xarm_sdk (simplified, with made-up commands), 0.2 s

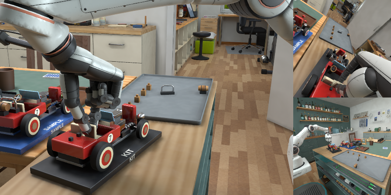R 640 219 863, -3 -4 -100, -29 -96 4, 0, tips 22 53 176, 24 76 178, 9 64 89, -14 61 80, -31 59 72. Base. Camera 317 824 1137, 29 -91 -30, -95 -31 1
arm.set_servo_cartesian([640.4, 218.8, 862.5, 177.4, 1.0, -16.9])
arm.set_gripper_position(0)
arm.move_thumb(21.5, 53.1, 175.9)
arm.move_index(23.7, 76.1, 178.0)
arm.move_middle(8.9, 64.2, 89.3)
arm.move_ring(-14.0, 61.0, 79.6)
arm.move_little(-31.2, 59.4, 72.4)
base.move(0.0, 0.0, 0.0)

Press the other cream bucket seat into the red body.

arm.set_servo_cartesian([640.7, 219.1, 859.5, 177.5, 1.0, -16.9])
arm.set_gripper_position(1)
arm.move_thumb(28.1, 87.2, 161.8)
arm.move_index(30.2, 40.1, 159.9)
arm.move_middle(8.9, 64.2, 89.2)
arm.move_ring(-14.2, 61.4, 79.3)
arm.move_little(-30.3, 58.5, 72.9)
